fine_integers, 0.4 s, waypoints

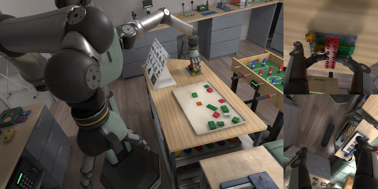R 631 -263 1284, 0 0 -100, 0 100 0, 126, tips 0 -75 145, 23 74 147, 0 74 147, -23 74 147. L 123 824 858, 4 -2 -100, -83 56 -5, 17, tips 0 19 128, 23 -83 144, 0 -16 131, -23 -78 145. Base. Camera 870 -324 1631, -65 47 -60, 68 71 -17
63139,-26254,128412,0,31402,-13,12610,0,-7531,14509,2303,7363,14674,0,7363,14674,-2303,7363,14674,12295,82369,85765,-14661,27511,-600,1727,0,1877,12840,2303,-8286,14378,0,-1620,13083,-2303,-7799,14459,0,0,0

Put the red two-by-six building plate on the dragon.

63137,-26195,128422,1,31391,4,12610,0,-7528,14510,2303,7360,14675,0,7360,14675,-2303,7360,14675,12315,82383,85630,-14643,27483,-641,2225,0,2198,12823,2303,-8679,14195,0,-1970,13070,-2303,-8004,14355,2,-1,1
